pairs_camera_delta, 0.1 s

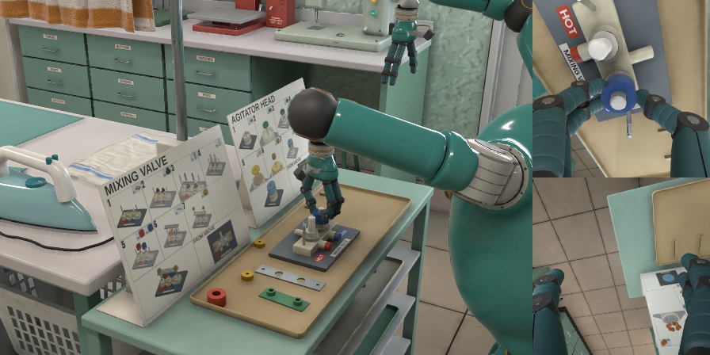R 370 -284 1841, -1 92 40, -61 32 -73, 126, tips 0 -75 146, 12 74 147, -12 74 147. L 129 80 1604, 2 92 38, -64 -28 71, 30, tips 0 23 145, 12 -24 147, -12 -24 147. Base. Camera 798, 0 -92 -40

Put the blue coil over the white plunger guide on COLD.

R: position x=+0 y=+0 z=+0 | L: position x=+0 y=-1 z=-1 grip=-1 thumb thumb_x=+0 thumb_y=+1 thumb_z=+0 index index_x=+0 index_y=-1 index_z=+0 middle middle_x=+0 middle_y=-1 middle_z=+0 | base forward=+0 left=+0 turn_left=+0.0
